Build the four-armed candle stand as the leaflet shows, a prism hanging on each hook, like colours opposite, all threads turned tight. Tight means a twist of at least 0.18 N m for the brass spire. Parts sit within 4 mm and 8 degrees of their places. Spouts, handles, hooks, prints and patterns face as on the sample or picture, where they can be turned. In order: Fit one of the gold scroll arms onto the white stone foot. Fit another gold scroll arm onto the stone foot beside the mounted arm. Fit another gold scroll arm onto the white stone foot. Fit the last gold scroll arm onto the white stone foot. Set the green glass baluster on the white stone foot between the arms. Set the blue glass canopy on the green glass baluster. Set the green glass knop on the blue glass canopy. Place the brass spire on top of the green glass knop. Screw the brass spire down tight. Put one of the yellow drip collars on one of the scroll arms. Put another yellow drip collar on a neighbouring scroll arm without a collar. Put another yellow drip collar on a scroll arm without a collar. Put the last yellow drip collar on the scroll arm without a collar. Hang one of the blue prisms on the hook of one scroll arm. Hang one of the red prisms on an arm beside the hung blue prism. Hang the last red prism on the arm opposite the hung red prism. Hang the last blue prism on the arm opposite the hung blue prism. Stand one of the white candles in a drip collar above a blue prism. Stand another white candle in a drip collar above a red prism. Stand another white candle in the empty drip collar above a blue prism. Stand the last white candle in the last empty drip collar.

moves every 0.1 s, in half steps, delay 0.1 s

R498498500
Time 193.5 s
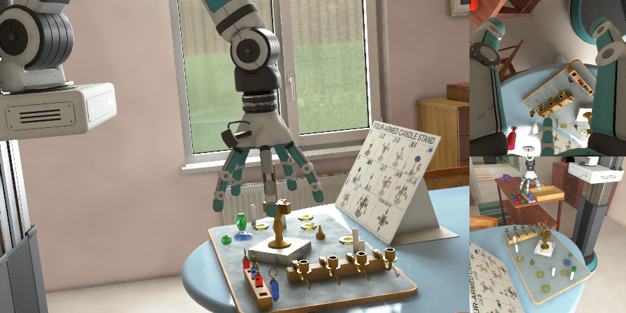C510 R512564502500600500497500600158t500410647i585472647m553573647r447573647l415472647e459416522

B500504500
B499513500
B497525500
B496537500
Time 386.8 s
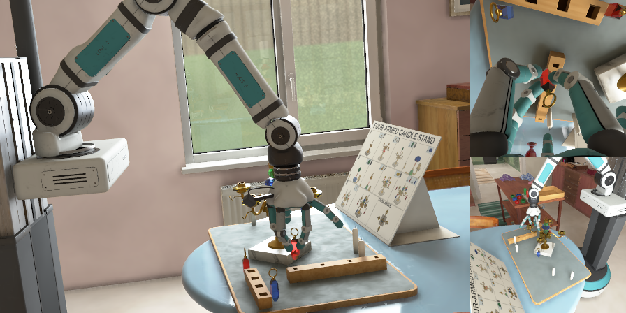C510 R530609573503600503550496587158t500473646i513497649m569595629r431595629l487497649e466465581

R567482538500436502500
R558480535502434502500
R548478535502434502500
R540480534502436500500
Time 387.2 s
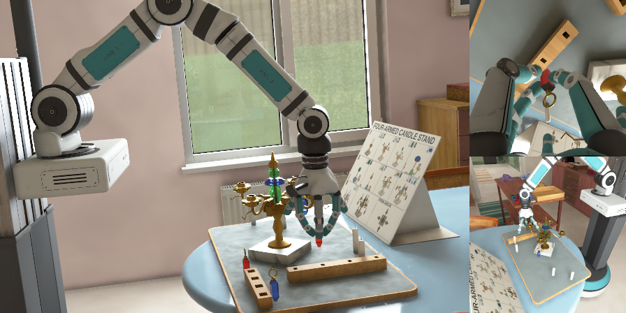C510 R545604582498600504495495600158t500473646i513497649m569595629r431595629l487497649e472472586

R534482535504436499500
R530486536504434501500
R528490536504436501500
R524494537506438501500
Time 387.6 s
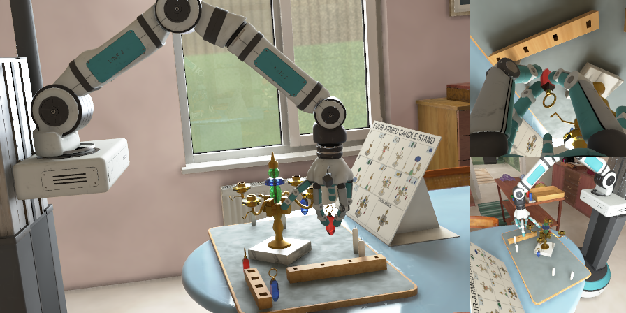C510 R553602590494600505449493586158t500473646i513497649m569595629r431595629l487497649e475476590

R516498536506440499500
R505506530504452499500
R496512523502468500500
R496508513502484500500
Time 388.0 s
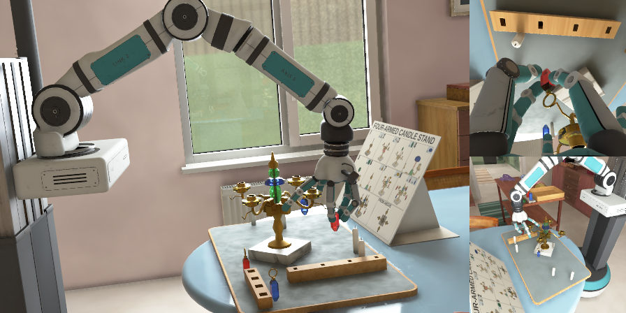C510 R555603597492600506423490563158t500474646i513497649m569595629r431595629l487497649e477479592

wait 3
R498498498
hold
R497498496
hold
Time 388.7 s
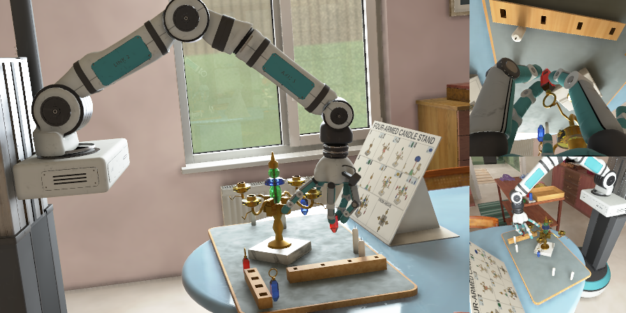C510 R555603598492599506420490560158t500474646i513497649m569595629r431595629l487497649e478480593

hold
hold
R492498503
R485498508500502500500
R484502511
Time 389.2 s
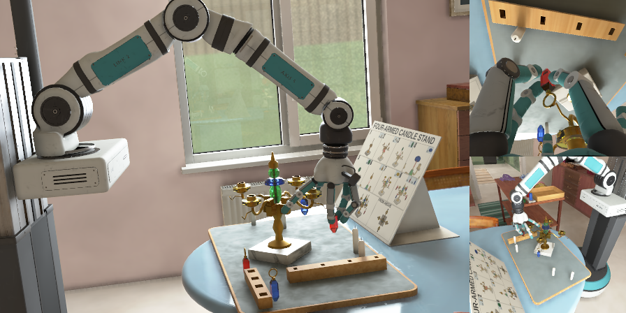C510 R554604598492599506421490560158t500473646i513497649m569595629r431595629l487497649e477480593

R485508508
R489512506
R491512506
R492506503
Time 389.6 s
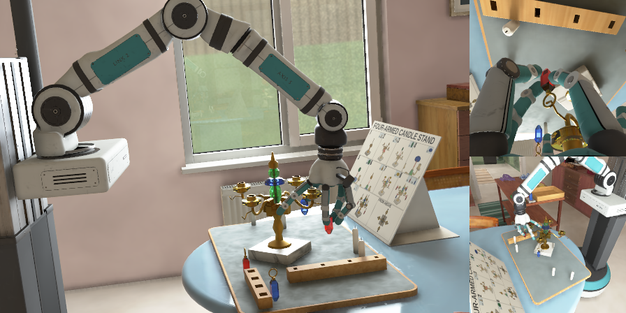C510 R551606600492599506421490561158t500473646i513497649m569595629r431595629l487497649e477479594

hold
hold
hold
Ri507498500l493498500
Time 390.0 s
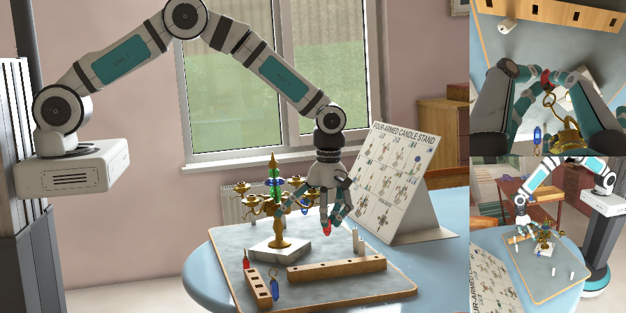C510 R551606601492599506421490560158t500473646i513497649m569595629r431595629l487497649e477479594

hold
Ri507498500l493498500
Ri508497500l492497500
Ri504498499l495498499
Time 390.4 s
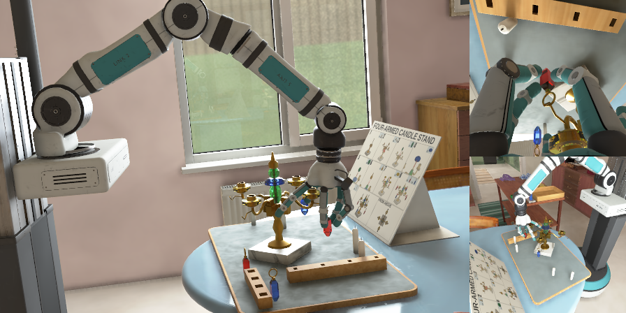C510 R551606601492599506421490561158t500473646i519495648m569595629r431595629l481495648e477479594

Ri502498499l497498499
hold
hold
hold
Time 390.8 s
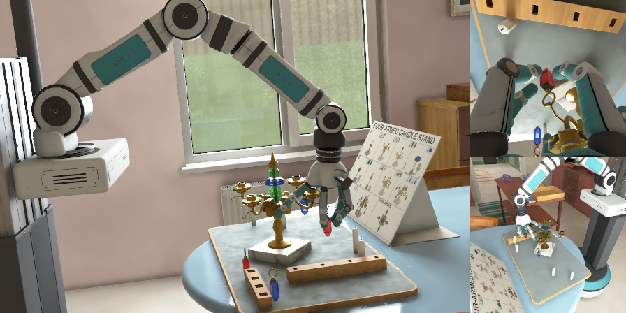C510 R551606601492599506421490561158t500474646i523493647m569595629r431595629l477493647e477479594

hold
Rl500500499
hold
R498490498e502494500
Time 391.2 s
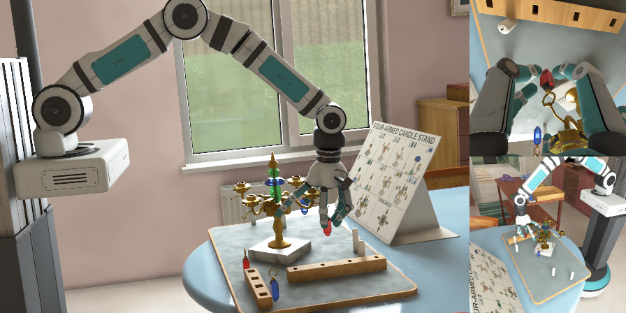C510 R551606601492599506421490561158t500474646i523493647m569595629r431595629l477493647e477479594

R498474498e502480500
R500458498e500466500
R498448498e498458500
R498452498e500460500
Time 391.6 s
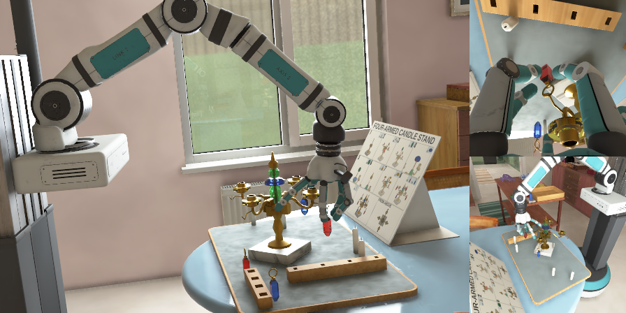C510 R551600601492599506421490561158t500474646i523493647m569595629r431595629l477493646e476471594

R498458498e502462500
R498458498e502462500
R500462498e504466499
R498478498e506478499
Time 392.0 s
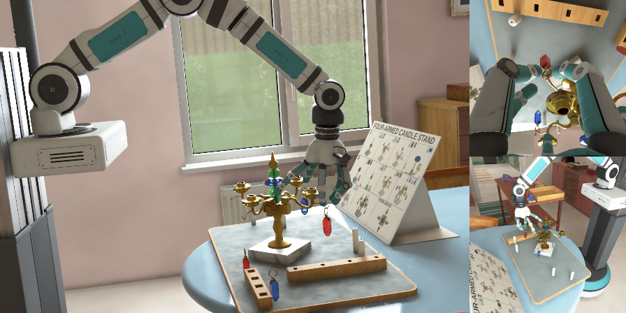C510 R551590601492599506421490561158t500474646i523493647m569595629r431595629l477493646e476463594

hold
hold
hold
hold
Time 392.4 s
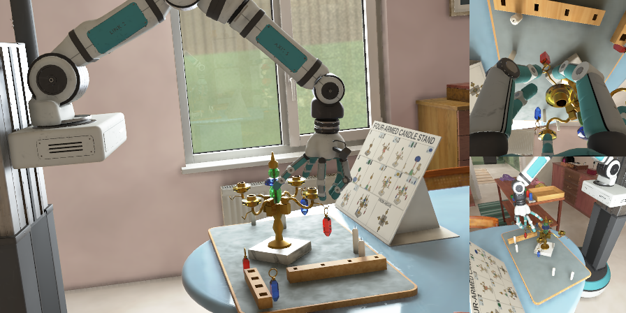C510 R551589601492599506421490560158t500474646i523493647m569595629r431595629l477493646e477462594

R497494496500504500500
R492484491497520496500
R484474486492538491500
R463466486492554487500
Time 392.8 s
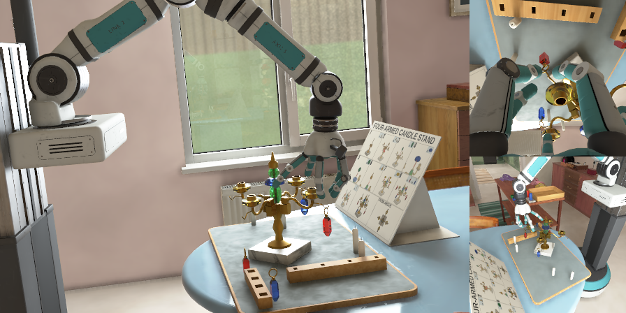C510 R550586599496600504431494572158t500474646i523493647m569595629r431595629l477493646e474457594

R445466487492562485500
R431470487493566485500
R425478488495566485500
R423484488497564482500
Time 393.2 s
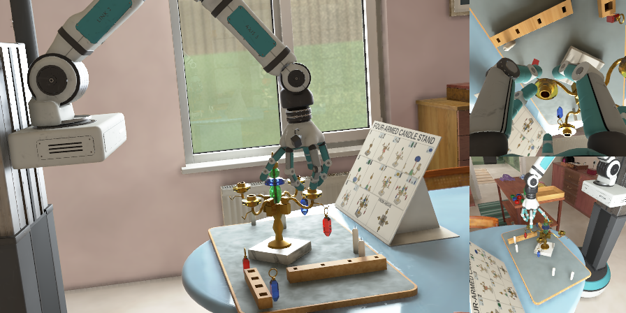C510 R536580597508600498473504596158t500474646i523493647m569595629r431595629l477493646e462442595

R425488490499562482500
R432492491501556484500
R440496492502548488500
R446498491502542488500
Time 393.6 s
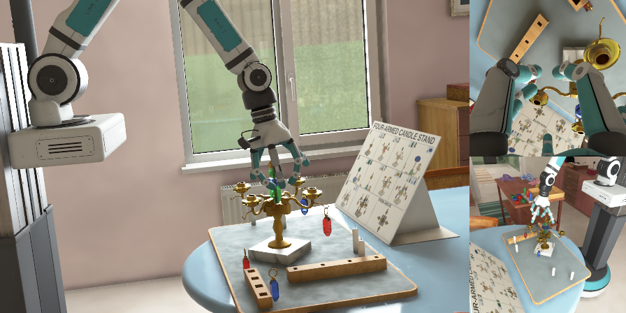C510 R523579595519598493511505599158t500474646i523493647m569595629r431595629l477493646e453435595

R450498490502538488500
R452500490504534489500
R454502491504532489500
R460502492502528489500
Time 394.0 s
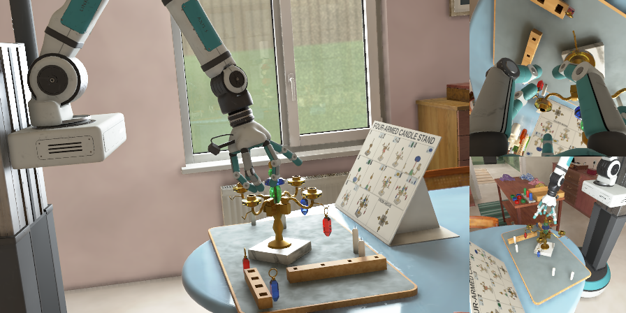C510 R511579593526596489541500591158t500474646i523493647m569595629r431595629l477493646e445430596

R465504494503522491500
R471506495503520493500
R473508494503518493500
R477508496503516493500
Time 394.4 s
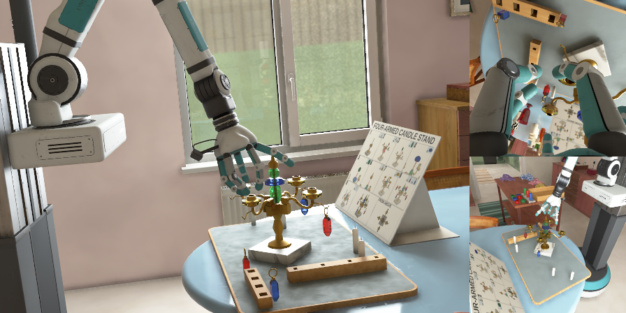C510 R506580592529595487553496585158t500474646i523493647m569595629r431595629l477493646e443429596

R479510495503514495500
R481512493503514495500
R481514493503514493500
R483518495503514493500
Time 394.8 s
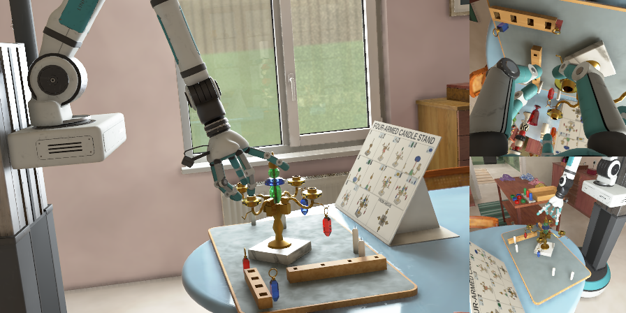C510 R501583591532594485562491578158t500474646i523493647m569595629r431595629l477493646e444430597

R483522495503516493500
R485526494505520491500
R483532497504522489500
R483542497506526487500
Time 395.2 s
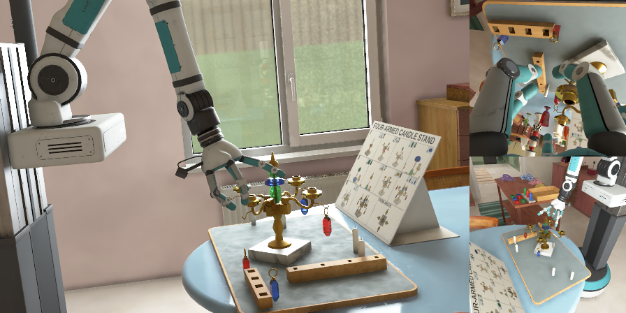C510 R498588591535592483570486570158t500474646i523493647m569595629r431595629l477493646e448432597

R485548496510530486500
R484552499512532484500
R478558500513540480500
R472564503516548475500
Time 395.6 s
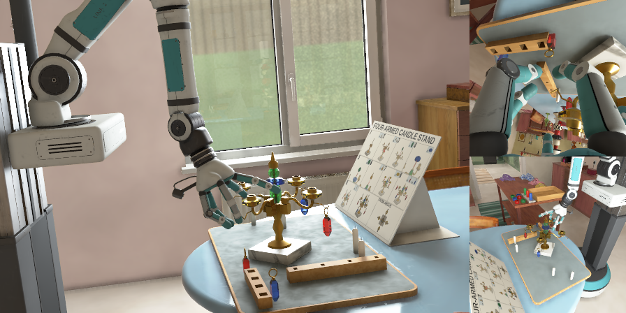C510 R494601591542589480584471546158t500474646i523493647m569595629r431595629l477493646e463444602

R476556504518548475500
R487542504516544475500
R492524503512528484500
R496508501505512493500
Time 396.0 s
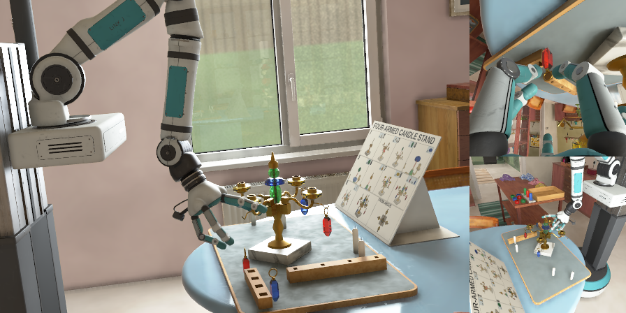C510 R491611592549584476587454518158t500474646i523493647m569595629r431595629l477493646e471456608

hold
hold
R511516492502498502500
R522534486503496504500
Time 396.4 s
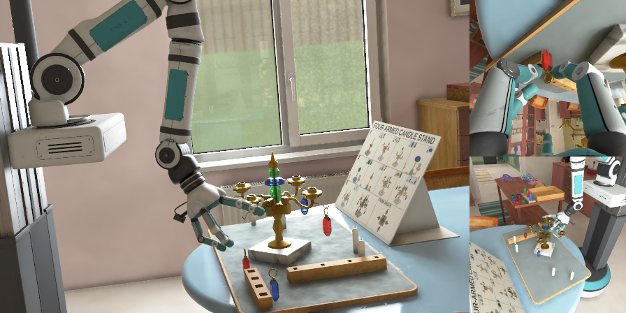C510 R492612591550583476587453515158t500474646i523493647m569595629r431595629l477493646e474459609

R526544484
R524542486
R518534489
R513524490
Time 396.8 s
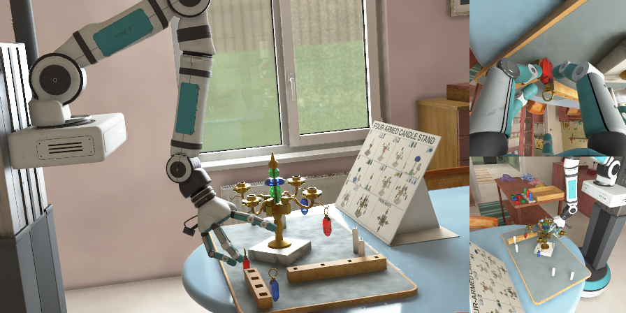C510 R498622589549584477587454516158t500474646i523493647m569595629r431595629l477493646e479468605

R507514495
R502504498
hold
hold
Ri492502500l508502500
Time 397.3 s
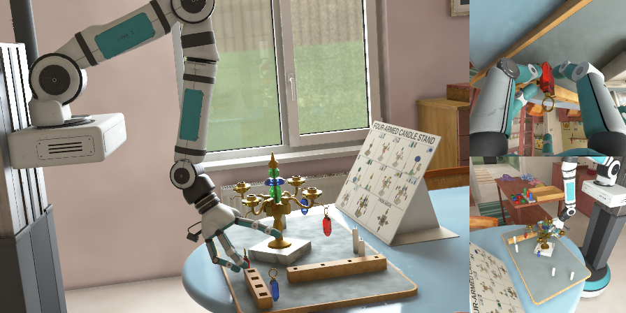C510 R499624588549584477587454516158t500474646i523493647m569595629r431595629l477493646e480470604

hold
Ri492502500l508502500
Ri492503499l507502500
Ri491503498l507503499
